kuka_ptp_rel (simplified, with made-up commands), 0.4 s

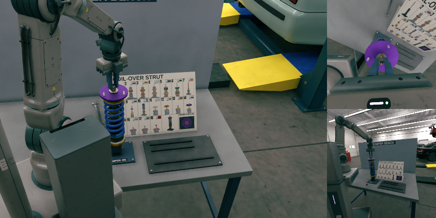R joints 49 3 -13 126 1 51 112, 230 -310 383, 0 0 -100, 10 -100 0, 16. Torso joints 589. Base. Camera -647 177 1053, 60 -51 -62, -61 -79 6

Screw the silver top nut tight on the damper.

PTP_REL {A1 -1.10, A2 -0.01, A3 -1.00, A4 0.04, A5 0.13, A6 -0.04, A7 19.08}
GRIP(0.0)
